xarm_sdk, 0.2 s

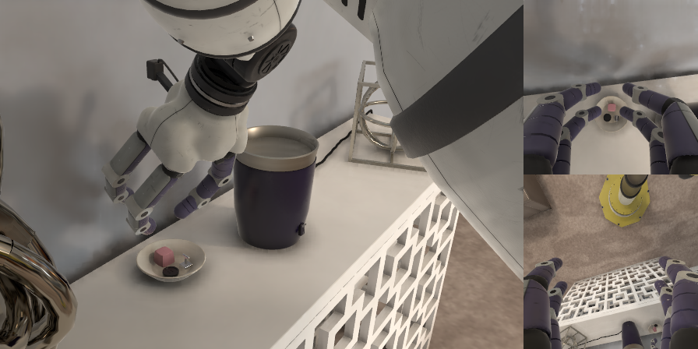R 449 129 328, 0 0 -100, -60 80 0, 202, tips 29 -117 235, 29 116 235, -29 116 235, -29 -116 235. L 770 806 116, 36 38 -85, 72 -69 -1, 44, tips 29 37 234, 29 -33 234, -29 -33 234, -29 33 234. Camera -16 684 545, 90 -4 -43, -2 -100 5
right.set_servo_cartesian([449.4, 129.1, 327.5, -179.9, 0.0, -142.8])
right.set_gripper_position(850)
right.move_thumb(29.5, -116.6, 234.6)
right.move_index(29.5, 116.4, 234.7)
right.move_middle(-29.5, 116.4, 234.7)
right.move_ring(-29.5, -116.4, 234.7)
left.set_servo_cartesian([770.5, 805.7, 115.7, -179.3, -31.6, 46.0])
left.set_gripper_position(186)
left.move_thumb(29.5, 36.6, 234.1)
left.move_index(29.5, -33.3, 233.8)
left.move_middle(-29.5, -33.2, 233.8)
left.move_ring(-29.5, 33.3, 233.7)

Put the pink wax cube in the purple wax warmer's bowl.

right.set_servo_cartesian([449.1, 129.0, 327.6, -180.0, 0.0, -142.9])
left.set_servo_cartesian([770.9, 805.5, 107.7, -179.8, -31.9, 45.8])
left.set_gripper_position(202)
left.move_thumb(29.5, 37.0, 234.0)
left.move_index(29.5, -36.7, 234.4)
left.move_middle(-29.5, -36.6, 234.4)
left.move_ring(-29.5, 37.1, 234.4)
